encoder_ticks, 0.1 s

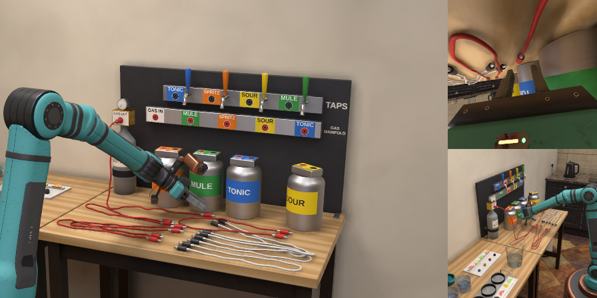R joints 25 10 112 -68 44 100, 671 -441 827, 15 -78 -61, 98 19 0, 35. Camera -1212 -557 1493, 97 2 -24, 3 -100 3
2331,2157,3328,1280,2552,3189,35

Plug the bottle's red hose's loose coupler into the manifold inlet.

2344,2175,3328,1264,2535,3204,35
